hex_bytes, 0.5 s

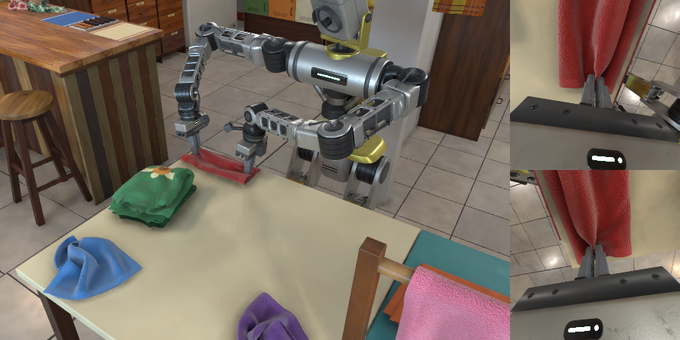R -199 794 1293, 11 99 -9, -54 -1 -84, 5. L -16 794 1177, -12 99 7, 55 0 84, 4. Base. Camera 1659, 0 56 83, 100 -1 0

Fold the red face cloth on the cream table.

7F67C480E80C7F8800C937FF83D8087F58087F9C9A800800800
